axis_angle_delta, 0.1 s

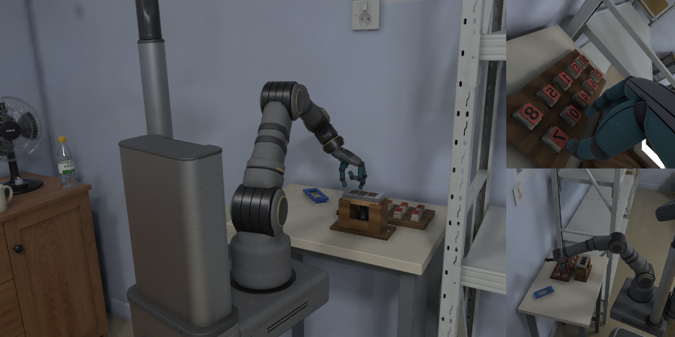R 530 71 90, 3 1 -100, 19 -98 0, 22, tips 13 15 105, 13 63 105, 5 36 62. Base. Camera -632 -666 545, 69 67 -28, 69 -72 -4

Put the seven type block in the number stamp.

position: 0.1 0.1 -1.3; rotation: -0.13 0.99 0.01 1.7; gripper: 0.0; thumb: 0.1 1.4 -0.4; index: 0.1 -1.3 -0.4; middle: 0.0 0.0 -0.1
base: 0.0 0.0 0.0
